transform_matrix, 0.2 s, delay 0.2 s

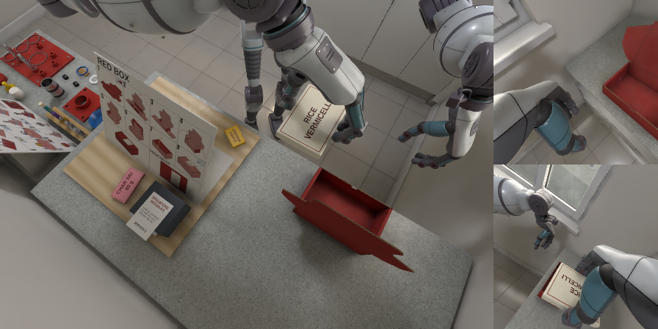R 678 -115 1229, 0 0 -100, 70 72 0, 86, tips 20 5 153, 30 110 155, 6 111 154. L 705 208 1005, -26 -31 -92, -81 -45 38, 50, tips 21 -23 153, 30 -93 154, 6 -93 155. Base. Camera 906 -283 1620, -37 6 -93, 19 98 -2
right matrix: -0.718 0.696 -0.001 0.678 0.696 0.718 0.002 -0.115 0.002 0.001 -1.000 1.229; gripper: 0.086; thumb: 0.020 0.005 0.153; index: 0.030 0.110 0.155; middle: 0.006 0.111 0.154
left matrix: 0.527 -0.811 -0.256 0.705 -0.839 -0.447 -0.311 0.208 0.138 0.378 -0.915 1.005; gripper: 0.050; thumb: 0.021 -0.023 0.153; index: 0.030 -0.093 0.154; middle: 0.006 -0.093 0.155
base: 0.000 0.000 0.000

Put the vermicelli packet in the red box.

right matrix: -0.712 0.702 0.000 0.720 0.702 0.712 0.002 -0.021 0.002 0.002 -1.000 1.222; gripper: 0.071; thumb: 0.021 0.015 0.154; index: 0.030 0.104 0.155; middle: 0.006 0.108 0.154
left matrix: 0.527 -0.810 -0.256 0.704 -0.838 -0.447 -0.312 0.208 0.139 0.379 -0.915 1.005; thumb: 0.022 -0.023 0.153
